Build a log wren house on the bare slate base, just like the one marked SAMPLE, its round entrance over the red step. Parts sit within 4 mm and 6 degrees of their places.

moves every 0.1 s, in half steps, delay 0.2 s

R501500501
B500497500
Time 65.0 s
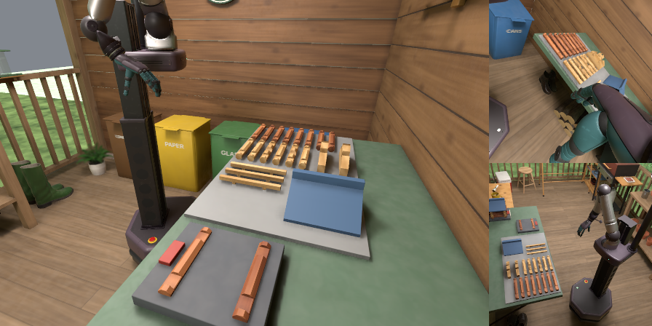C526 R408546490500600500600500508096t515488623i521606624m504606625r487607622l472604602e409417514

B501489500
B501478500
R501500496 B502467500
B502457500
B502449500
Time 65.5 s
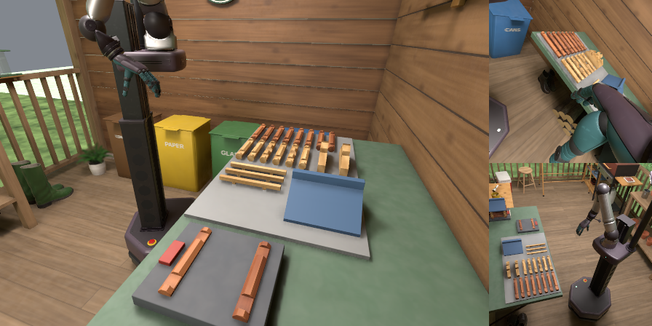C526 R409546482500600500600500508096t515488623i521606624m504606625r487607622l472604602e410418506

B503443500
B503439500
B503437500
B503436500
B503437500
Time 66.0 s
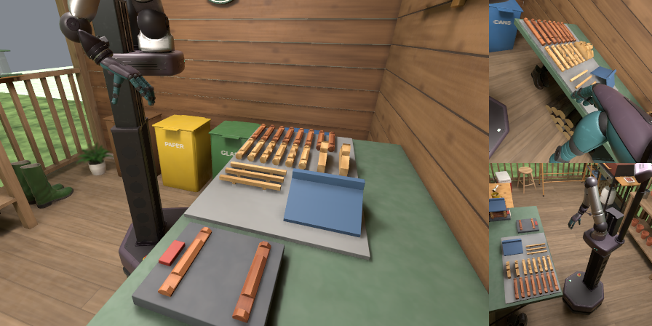C526 R413546451500600500600500508096t515488623i521606624m504606625r487607622l472604602e414417475

B503440500
B503446500
B502453500
B502461500
B501470500
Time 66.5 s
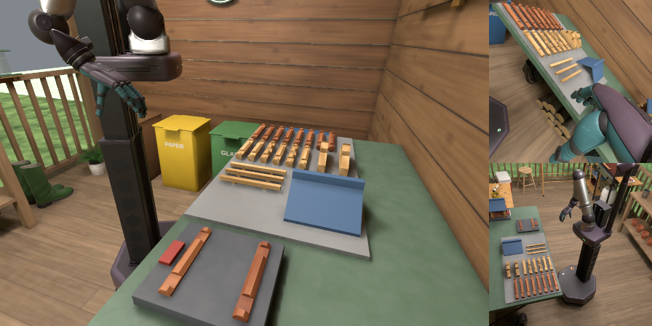C526 R418546417500600500600500508096t515488623i521606624m504606625r487607622l472604602e418417444

B501481500
B500492500
hold
hold
hold
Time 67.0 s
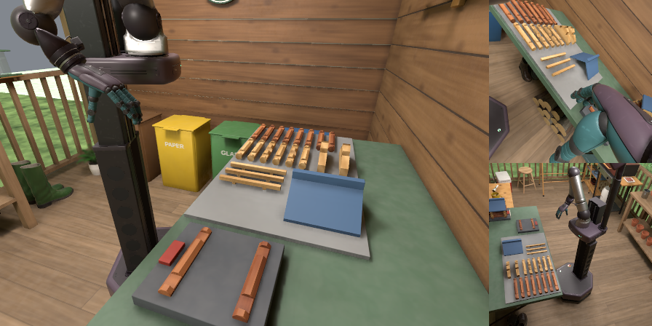C526 R419546411500600500600500508096t515488623i521606624m504606625r487607622l472604602e419417435

hold
hold
hold
hold
hold
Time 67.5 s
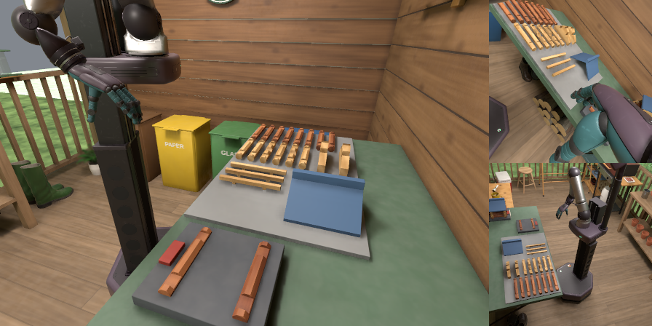C526 R419546410500600500600500508096t515488623i521606624m504606625r487607622l472604602e420417435

Rr500499500
Ri501500500m501500500r500482501l500495503
Ri502500500r501452490l503467506
Ri502500500m502500500r502438461l507440489
Rr502457449l507443460
Rr501483462l502471455
Rr501498481l500495470
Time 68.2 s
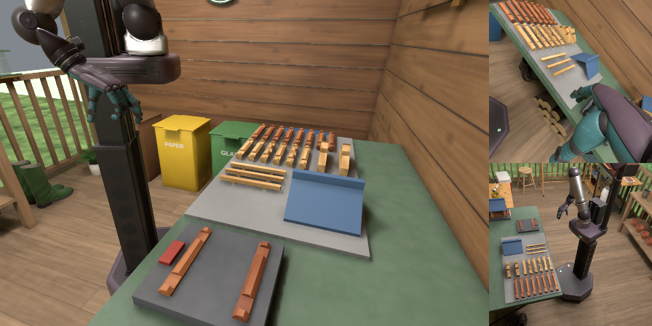C526 R419546410500600500600500508096t515488623i523605624m506606625r489542586l478544591e419417435

Rl500501489
R503500500t500504501i501494501m500495500r500500495l501500496
R518502497t500512501i500485501m500488500r500500498
R541506493500502500500i500486501m500488500
R574510488t500513500i500489500m500488500
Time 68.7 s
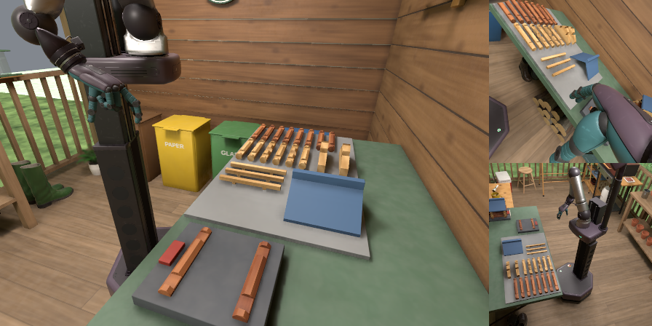C526 R419546410500600500600500508092t515493624i524598626m506601625r490540567l479539560e420417435

R603514487500504500500t500512500i500489500m500488500
R624516490500504500500t500513500i500489500m500488500
R632516496500506500500t500513500i500489500m500488500e544502504
R633516503t500512500i500488500m500488500e543502506
R635516510499504499500t500510500i500495500m500489500e544502507
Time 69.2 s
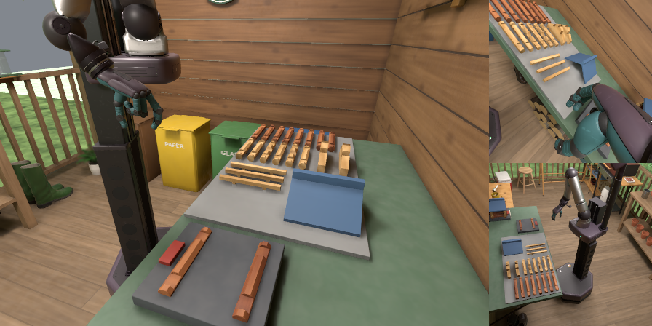C526 R441549407500600501600500505053t515513624i523579626m506581625r490540566l479539560e429418435

R634516517499504499500t500507500i500494500m500495500e547504507
R635514523499506499500t500502500m500496500e549506508
R632514529499506499500t500498500i500498500m500499500e549506508
R631514536499506499500t500506499i500496499m500495499r500500499l500500499e549508508
R629514542t500502500i500500499m500499500e550510510
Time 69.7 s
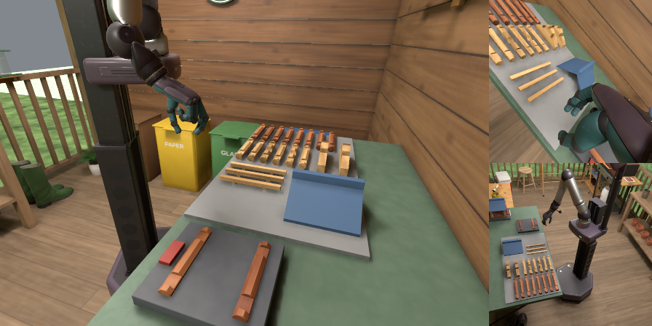C526 R474553411500600501600500501034t515521624i523570626m506571625r490540566l479539560e439419436

R627514546500506500500t500506499i500497499m500497499e553512510
R626514550t500499500i500502500m500502500
R624514553499506499500l500500501
R621514559499506499500i500502501
R619514562499506499500
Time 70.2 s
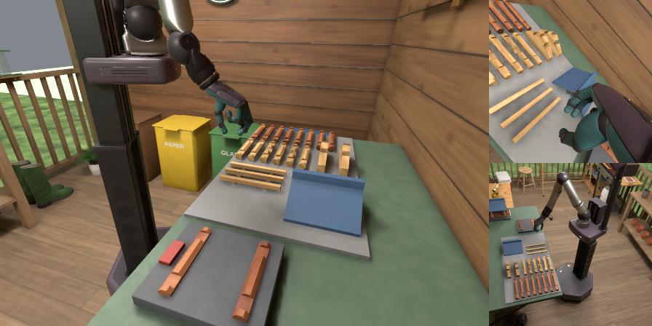C526 R500557421500600501600500498030t515525624i523569625m506570625r490540566l478539559e452422438

R617514567500506500500
R616514568499506499500
R615514572499506499500
R612516575499506499500
R610516578499506499500
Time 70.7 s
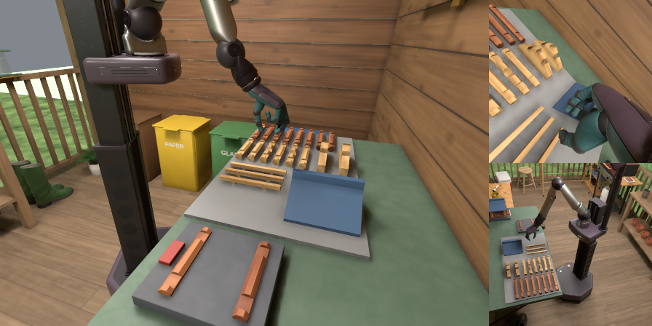C526 R526560435500600500600500493031t515524624i523570626m506570625r490540566l478539560e468427447

R608516577499506499500
R605516580499506499500
R604518582500508500500
R603518586500508500500
R602520587499508499500
